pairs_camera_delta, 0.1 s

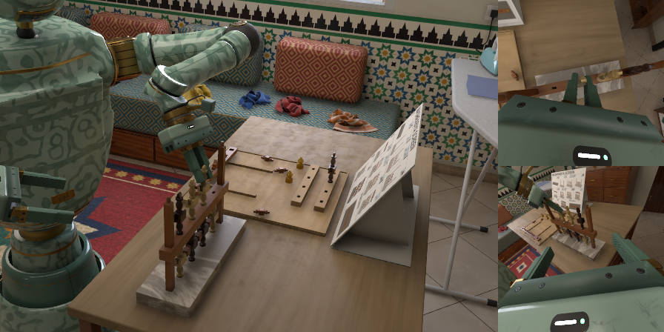R -330 59 906, 84 16 51, 40 45 -80, 110. L -99 20 1116, 38 92 5, -67 31 -67, 13. Base. Camera 752, 6 -89 -46

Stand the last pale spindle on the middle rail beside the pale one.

R: position x=+0 y=+0 z=+0 rotation rx=+0.0 ry=+0.1 rz=+0.0 | L: position x=-1 y=+3 z=+1 grip=-13 | base forward=+0 left=+0 turn_left=+0.0
